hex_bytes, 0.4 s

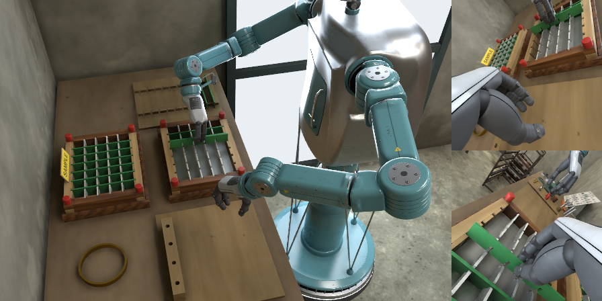R -87 977 1094, -2 99 -11, 23 -10 -97, 2, tips 15 38 124, 21 55 126, 4 55 125. L 17 927 764, 0 100 0, 80 0 -60, 33, tips 15 -23 124, 21 -71 125, 4 -71 126. Base. Camera 1065, 0 69 73, 100 0 0

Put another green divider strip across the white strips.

8077EF89180786B806FFF80D8067FC80080080080080D812800800800800800800A5E800800800800800800800800800800800800
